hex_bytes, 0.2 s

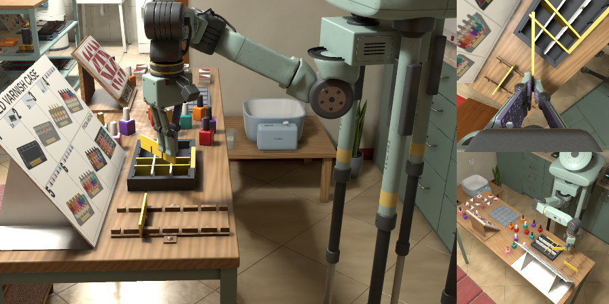R -114 433 1026, 0 100 0, 75 0 66, 3. Base. Camera 562, 0 40 92, 100 -1 0

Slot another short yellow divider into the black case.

8F08FF7FF80F7F5632FFF800800800
